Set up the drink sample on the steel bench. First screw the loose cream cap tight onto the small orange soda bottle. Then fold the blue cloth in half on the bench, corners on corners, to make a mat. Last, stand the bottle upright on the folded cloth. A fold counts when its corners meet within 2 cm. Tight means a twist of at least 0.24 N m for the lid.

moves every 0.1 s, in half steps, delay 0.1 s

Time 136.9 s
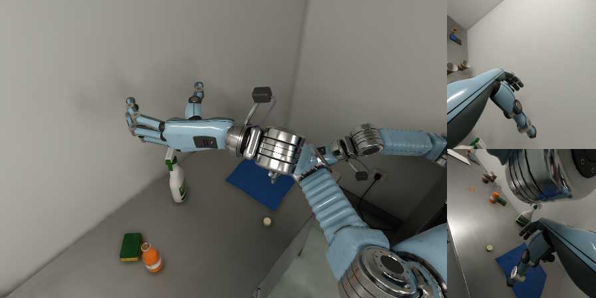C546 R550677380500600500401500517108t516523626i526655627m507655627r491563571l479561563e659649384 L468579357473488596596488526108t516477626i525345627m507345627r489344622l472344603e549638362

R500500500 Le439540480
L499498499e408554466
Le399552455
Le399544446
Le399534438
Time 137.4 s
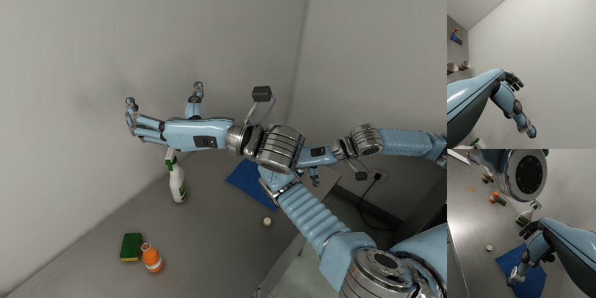C546 R550677380500600500401500517108t516523626i526655627m507655627r491563571l479561563e660649383 L468579357472488595596488526108t516477626i525345627m507345627r489344622l472344603e526650352

Le402524432
Le406516425
Le411506419
L501500499e417496416
Le424488415
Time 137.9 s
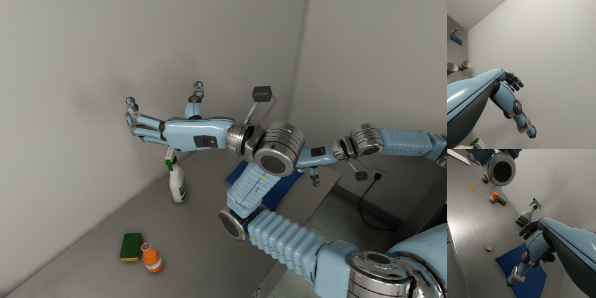C546 R550677380500600500401500517108t516523626i526655627m507655627r491563571l479561563e660649383 L468579357472488595596488527108t516477626i525345627m507345627r489344622l472344603e502653331

Le432480412
Le438472409
Le444464409
Le452456409
Le461450409
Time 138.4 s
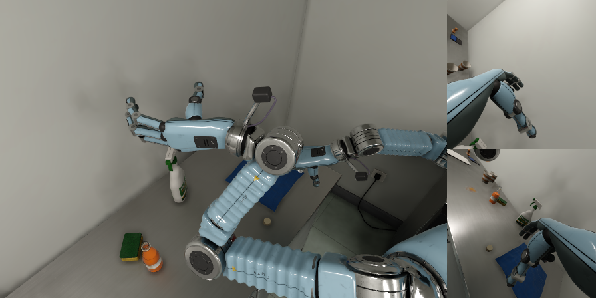C546 R550677380500600500401500517108t516523626i526655627m507655627r491563571l479561563e660649383 L468579357472488595596488526108t516477626i525345627m507345627r489344622l472344603e485645306

Le469444411
Rt500507500i500492500m500492500 L500504497t500493500i500508500m500508500r500508500l500504503e479452421
R500504500t500509502i500488500m500488500 L490518493497500500500t500491502i500512500m500512500r500512500l500509503e491488444
R499508499500498500500t500511500i500488500m500488500 L479534485494500500500t500488500i500512500m500512500r500512500l500509502e501530462
R497514497t500510500i500488500m500488500 L464556476493498499500t500490500i500511500m500511500r500511500l500510500e509562462
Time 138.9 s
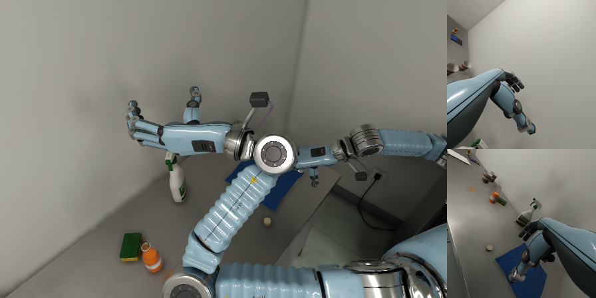C546 R549678380500600500401500516096t516531628i526644627m506644627r491563571l479561563e659650383 L466583355472490596596488527096t516469628i525356627m506356627r489355622l472353607e481640288

R497516497500498500500t500512500i500488500m500488500 L454572470490496499500t500495499i500505500m500505500r500505500l500504499e516578452
R497518497500496500500i500488500m500488500 L449580467489494497500t500498500i500504500m500504500r500504500l500504500e522582443
R496520496i500488500m500488500 L447584465490494499500t500497500i500501500m500501500e530580440
R493522493500496500500t500505498i500488500m500488500 L449586464490494499500t500495501i500506500m500503500l500501500e536576437
R491524492500494500500t500507500i500495500m500495500 L451586464489494497500t500499499i500501500m500501500e540568439
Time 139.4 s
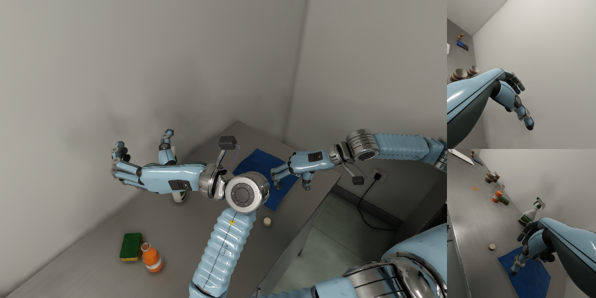C546 R548683379500600500401500513066t516543628i526625627m506626627r491563571l479561563e659653382 L451606346468499595594490531082t516462628i525363627m506362627r489362622l472359607e488662272

R489524492500494500500t500512500i500495500m500495500 L457588464489494497500e546560439
R486526489500494500500t500512500m500497500 L463592467490494499500e549554439
R484524487500492500500t500501500i500499500m500499500 L468594466490494499500t500497500e552550441
R481520488500492500500t500505500i499494499m500494499r500500498l501500498 L475596465489494497500t500495501i500504500m500502500e554544447
R480518486500492500500t500501500i500499500m501500500r500500501l501500500 L481598465489494497500t500498500i500499500m500499500e559540451
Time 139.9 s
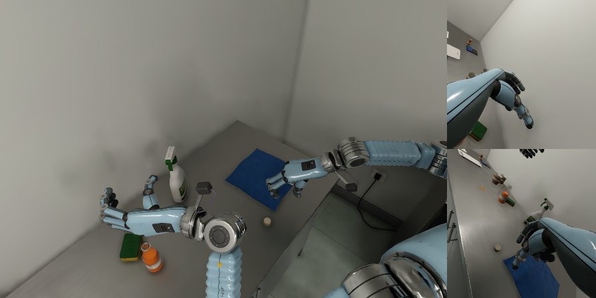C546 R544690376501600500400501506051t516553628i526620627m506620627r491563571l479561563e655656382 L441633336464510593593492537080t516460627i525364627m506363627r489362622l472359606e502677255

R479518485499492501500t500510500i500495500m500495500r500500499l501500498 L488600466489494497500t500499500m500499500e560536453
R477516483499492501500t500501500i500502501m500501501r500500501l501500501 L497600469489494497500m500499500e562532457
R477514483500492500500t500501499i500502500m500501500 L502600469490494499500e563530461
R479510485501492501500t500499499 L508600469490494499500e565528465
R480508486501492501500 L515600470489494497500e567526471
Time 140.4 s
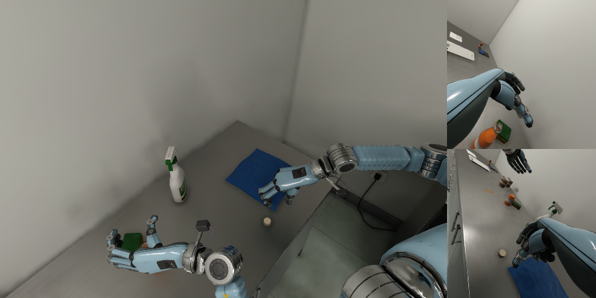C546 R537694372500600500400500498045t516558627i525620627m507619627r491563571l480561563e649658381 L440662327459520589590495543080t516459627i525363627m506363627r489362622l472359606e520686243

R481508488500494500500 L521598473489494497500e568524476
R483508489500494500500t500499500 L524600473489496497500e570522479
R486508492 L525600471489496497500e572520483
R489504492500496500500 L527596473491496497500e566518489
R490504493 L524586476491496497500e556514494
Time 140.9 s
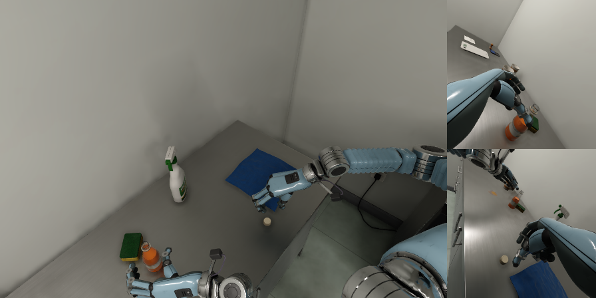C546 R533696369500600500400500492044t516559627i526620627m507620627r491563571l480561563e644658380 L446690319455530584588499547080t516459627i525363627m506363627r489362622l472359606e540692238

R491504494501498501500 L518570481493496499500e544510498
R494502494 L511546489496498499500e528506500
R497502497500498500500 L507524493
L504510496499498499500
hold
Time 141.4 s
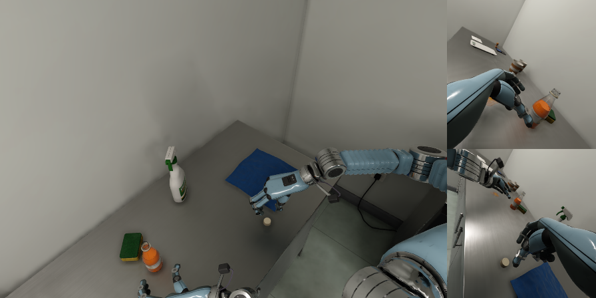C546 R531697368500600500400500491044t516559627i526620627m507620627r491563571l480561563e642659380 L449702316454534582587500549080t516459627i525363627m506363627r489362622l472359606e548694238

hold
hold
R501514499t500502500i500498500m500498500 L489510520t500499500i500501500m500501500r500501500l500501500
R504530499t500503500l500500499 L478520540t500498500
R503540500t500510500i500494500m500494500r499500497l500500497 L474522547t500499500e469516543
R503542500t500503500i500498500m500498500r499500500l501500500 L474518547
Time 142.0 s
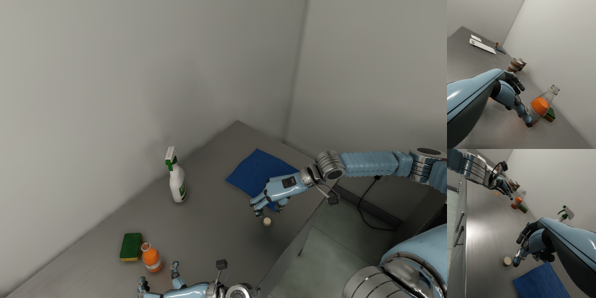C546 R531702368500600500400500491041t516561627i525618627m507618627r491563571l479561562e643662379 L446705321454534582587500549078t516458627i525363627m506363627r489363622l472360606e543697245

R504542499t500509499i499494500m500494499r500500498l501500498 L475510543
R503540500t500496499i500501500m500501500r500501502l501500502 L478502540t500495500i500505500m500505500r500505500l500505500
R501534499t500496500 L482498533
R500524500 L486498526t500495500i500505500m500505500r500505500l500504500
R500512500r500500501 L492498514t500499500i500501500m500501500r500505500l500504500
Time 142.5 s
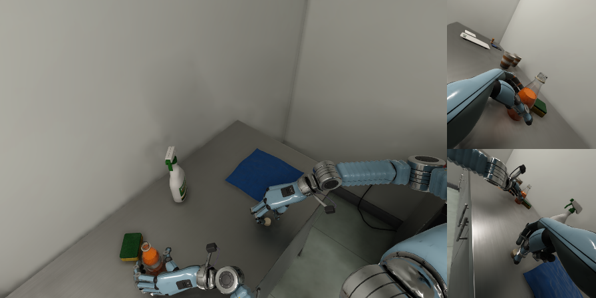C546 R532712368500600500400500491035t516564627i525615627m507615627r491563571l479561563e644666376 L440707332454534582587500549070t516454628i525367627m506367627r489366622l472364607e538699254

R501504499 L499498504t500495500i500504500m500502500
Lt500498500i500503500m500503500
Lt500493500i500505500
Lt500501500i500501500
R500504500
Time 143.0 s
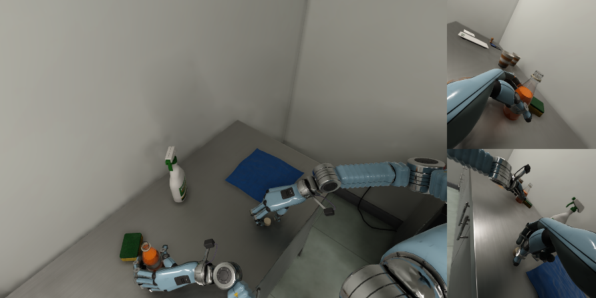C546 R532713368500600500400500490038t516562627i525616627m507616627r491563572l479561563e644667376 L439706334454534582587500549059t517448628i525373627m506371627r489371622l473368607e537700256

R500508500 Li500499500
R500510500
R500508500
R500508500
R500510500
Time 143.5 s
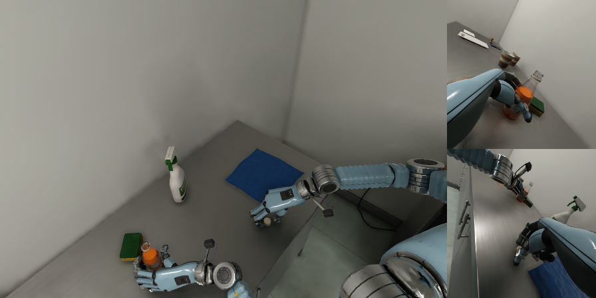C546 R532716368500600500400500491038t516562627i525616627m507616627r491563572l479561563e643668375 L439706334454534582587500549062t516450628i525372627m506372627r489371622l473368607e537700256

R500510500
R503510500
R500500500
R503498500
Ri500501501
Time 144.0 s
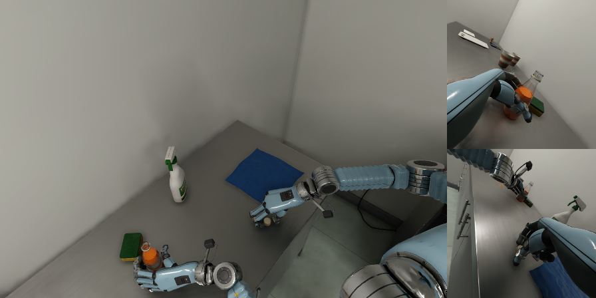C546 R531716368500600500400500490038t516561627i525616627m507616627r491563572l479561563e643668375 L439706334454534582587500549062t516450628i525372627m506371627r489371622l473368607e537700256

hold
R500500500
hold
Rt500504499i500495500m500495500 Lt500495500i500505500m500505500r500505500l500504500
hold
Rt500504499i500495500m500495500 Lt500495500i500505500m501500500r500505500l500504500
R503500500t500505501i500495500m500495500 Lt500495500i500501500m500498500r500505500l500504500
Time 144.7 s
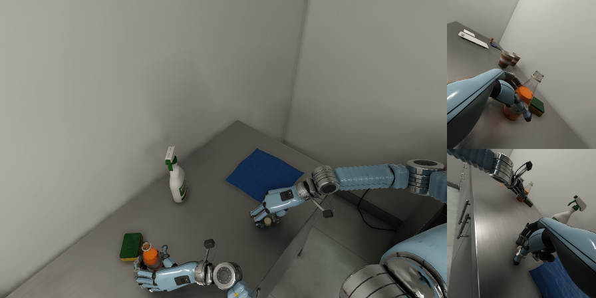C546 R532716368500600500400500491031t516565627i525613627m507612627r491563572l479561563e643668375 L439706334454534582587500549055t516447628i525376627m506375627r489375622l472372607e537700256

Rt500505500i500495500m500495500 Lt500499500i500501500m500501500r500505500l500506500
Rt500505500i500495500m500495500 Lt500497500i500503500m500503500r500501500
Rt500504500i500495500m500500501 Lt500495500i500505500m500504500r500501500
Rt500500501i500495500m500501500
Ri500495500 Lt500494500i500505500m500503500l500501500
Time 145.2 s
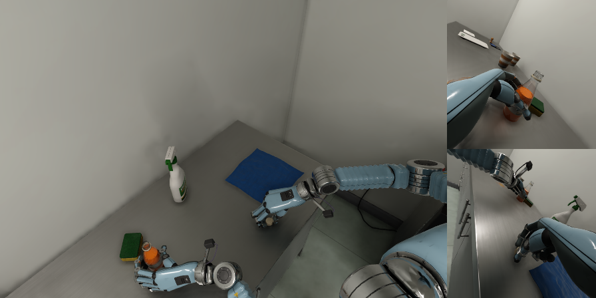C546 R532716368500600500400500491021t517570627i526607627m507608628r491563572l479561563e644668375 L439706334454534582587500549052t517445628i525377627m507376627r489377622l472378606e537700256

Rt499500500i500500499m500498499 Lm500503500
Rt500504499i500500499m500497499r500500498l501500498 Lt500495500l500502500
Rt500506498i499499499m500496499r500499496l501500496 Li499505500m500503500
Rt501504499m500497500 Lr500502500
Rr500500496l501500496
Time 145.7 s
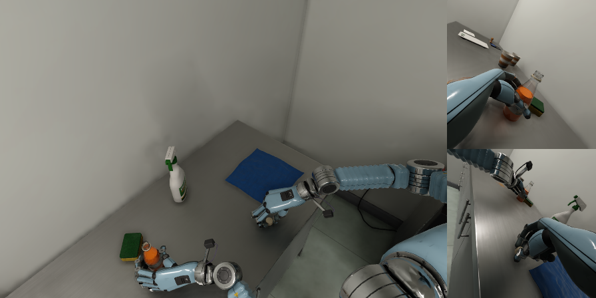C546 R532716368500600500400500491019t516571627i525605627m507609627r491562569l480561561e644668375 L439706334454534582587500549048t517442628i525378628m507377628r489377622l472380606e537700256

Rr499500496l501500496
Rt500504499m500497499r499500496
Rm500496499r499500496l500500497
R500498500t500506499i500498500r500500496l500500497 L503496500
R500492500501498501500r500500496l500500497 L510480504
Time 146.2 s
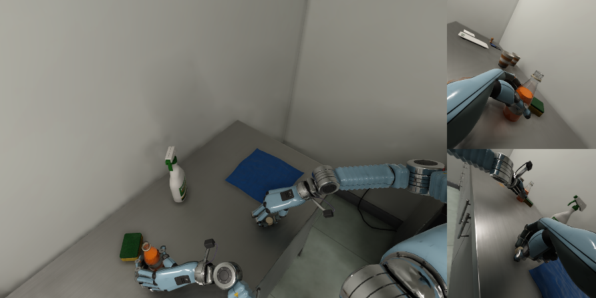C546 R532716368500600500400500491019t516571628i525604627m507608627r491562563l479561556e644668375 L439706334454534582587500549048t517442628i524378628m507378628r489378623l472380606e537700256

R500482500501496501500t501507499i500495500m500493499l501501497 L521464510500502500500
R503472500501494501500t501508496r499501498l500501497 L536464515501510501500
R504466499504494501500 L548476519500520503500e507490467
R504460499506492500500r499502498l500501498 L561488523499528501500e508484455
R503452500507490501500 L570496529501532501500e511482452
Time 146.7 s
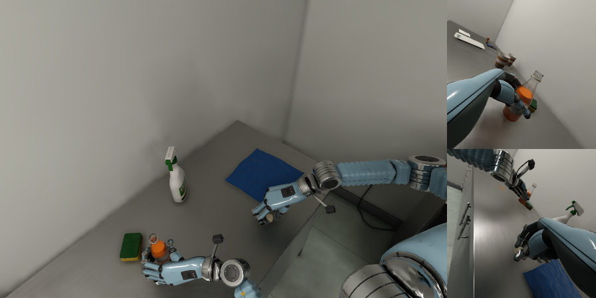C546 R532710368499600503401500486017t516572627i526603627m507608628r490562559l478562552e644663378 L449700338462534586592500540048t516442628i524378628m507378628r489378623l472380606e539698250

R504448501506488503500 L573498532501534501500
R504446499506488503500r500502499 L573498532500534503500
R506446500507488501500 L573498532500534503500
R504446499507488501500 L573498529500534503500e494476460
R500446500507488501500 L573498532500536503500
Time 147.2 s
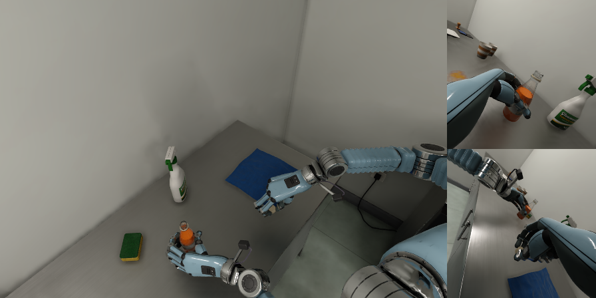C546 R533695368497599510403499475017t516572627i526603627m507608628r490564557l478563551e644654382 L470699347490533594599502510048t516442628i524378628m507378628r489378623l472380606e541693238

R497448497507488501500 L573500532500536500500
R490450493507486501500 L573500532500534500500
R483454492509486503500 L573498532500534503500e477478481
R476462490507488504500 L571498533500534503500
R472470489507492504500 L567500532500534500500
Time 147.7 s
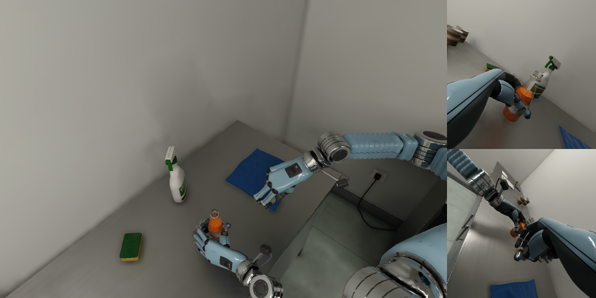C546 R530681367493598517407500463017t516572627i526603627m507608628r490565557l478563551e639646385 L492700356520534592597504477048t516442628i524378628m507378628r489378623l472380606e537688233

R466478486507498504500 L561502529500532500500
R462486485506500506500 L550508523500526503500
R460494484504500504500 L531516514500516503500
R460498484504500504500 L516522507
R459500485504500504500 L507526504500502500500
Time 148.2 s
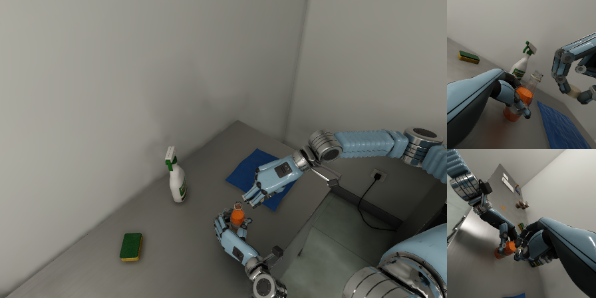C546 R519677364489597522408498460017t516572627i526603627m507608628r490565557l478563551e629644383 L506703362540534585590505456048t516442628i524378628m507378628r489378623l472380606e534687233

R460502486504500504500 L503524500
R462504485504500504500 L501512499
R464504485504500504500
R470502488504498504500 L500500500
R477502492
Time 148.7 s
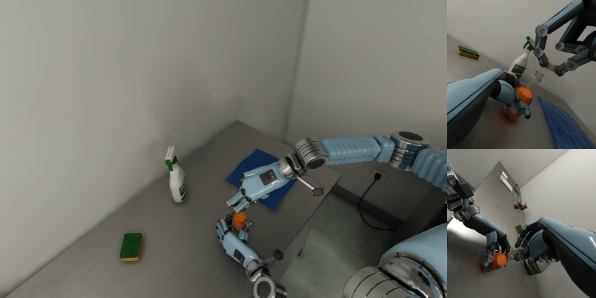C546 R508678360486596525408497460017t516572627i526603627m507608628r490565557l478563551e620644380 L507707362540534585589505456047t517442628i524378628m507378628r489378622l472380606e537689234

R486502495503500503500
R491500494
hold
hold
R509512503m499493498
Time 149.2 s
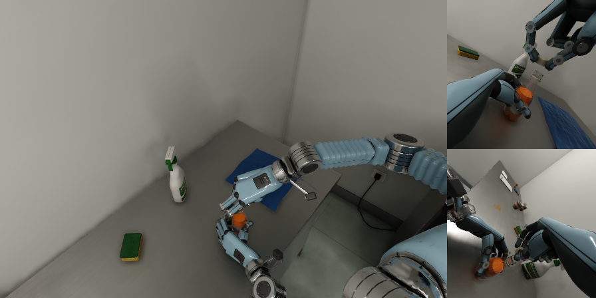C546 R505678358484595527409497459017t516572627i526603627m507608628r490565557l478563551e618645379 L506707363540534585589505456048t517442628i524378628m507378628r489378622l472380606e536689234

R514522505t501509497i499496499m499492497
R509520506
R503512506
R499506507m500492498
R496502510
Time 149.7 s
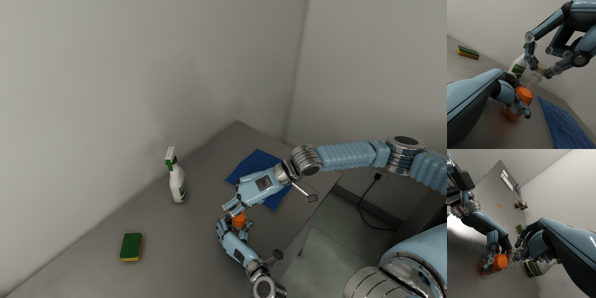C546 R507682360484595527409496459016t517572627i525602627m507607627r490565557l478563551e620647379 L506707362540534585589505456048t517442628i524378628m507378628r489378622l472380606e536689234

R496500510
R497500509497500500500
R499500507491500497500
R497500506484500493500 Lt498496499i500505499m500502499
R496498507480500492500
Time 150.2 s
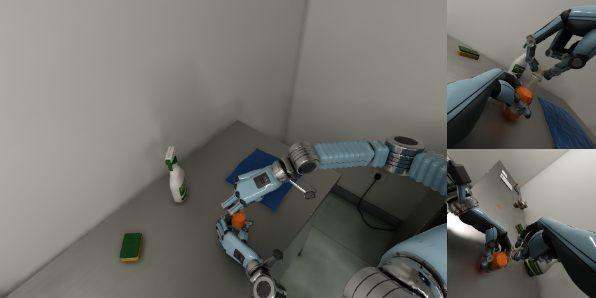C546 R506683362486597522409496459016t517572627i525602627m507607627r490565557l478563551e619647378 L506707362540534585589505456047t517442628i524378628m507378628r489378622l472380606e536688234

R497500509479500490500 L500500500500500500500
R499500507479500490500
R497502506480502492500
R497504503484502493500 L501500499
R500506500489500494500
